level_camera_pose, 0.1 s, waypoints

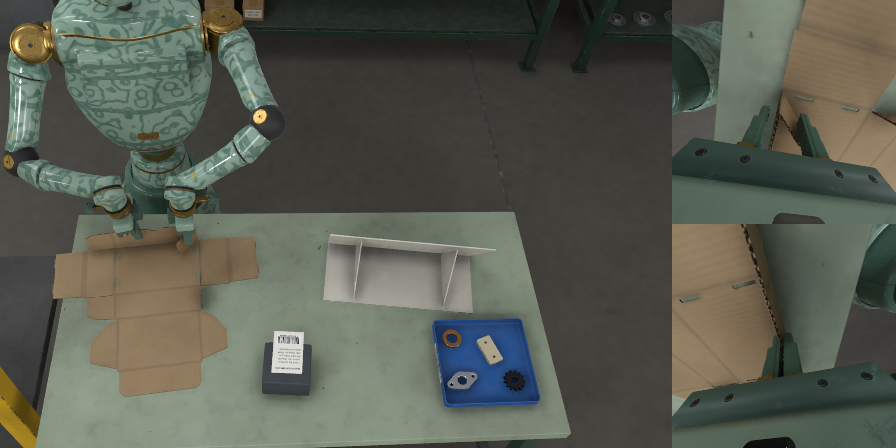R -440 1639 1099, 21 98 3, -17 0 99, 3. L -303 1649 1112, 0 100 0, 16 0 -99, 40. Base. Camera 1699, 6 81 58, 100 -7 0
R390910525521598503483500599003 L424912528500600500516500401040 B500500500

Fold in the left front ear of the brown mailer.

R390910525520598504483500599000 L419912529499600500516500401016
